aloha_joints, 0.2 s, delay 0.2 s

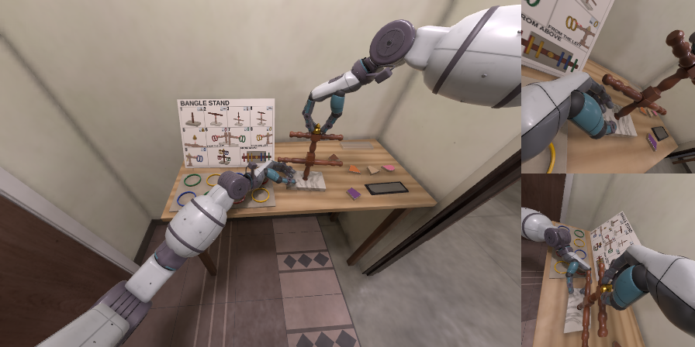R joints 134 50 -98 97 112 -56 -22, 763 -148 267, 0 0 -100, 43 90 0, 17, tips 21 40 153, 34 77 155, 9 77 154. L joints 51 22 -32 105 49 -42 65, 740 -82 48, 1 -94 -33, -99 -5 12, 30, tips 22 -33 153, 34 -83 155, 9 -83 154. Torso joints 400. Base. Camera 229 6 555, 72 5 -70, 7 -100 0
[0.895, 0.379, -0.555, 1.832, 0.861, -0.734, 1.141, 0.25, 0.022, -0.033, 0.153, 0.034, -0.083, 0.155, 0.009, -0.083, 0.154, 2.334, 0.877, -1.719, 1.697, 1.957, -0.983, -0.387, 0.14, 0.021, 0.040, 0.153, 0.034, 0.077, 0.155, 0.009, 0.077, 0.154, 0.400, 0.000, 0.000, 0.000]

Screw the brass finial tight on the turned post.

[0.899, 0.378, -0.556, 1.830, 0.858, -0.744, 1.146, 0.26, 0.021, -0.033, 0.154, 0.034, -0.083, 0.155, 0.008, -0.087, 0.156, 2.480, 0.888, -1.875, 1.861, 1.541, -0.904, 0.440, 0.02, 0.022, 0.046, 0.151, 0.033, 0.072, 0.153, 0.009, 0.074, 0.153, 0.398, 0.000, 0.000, 0.000]
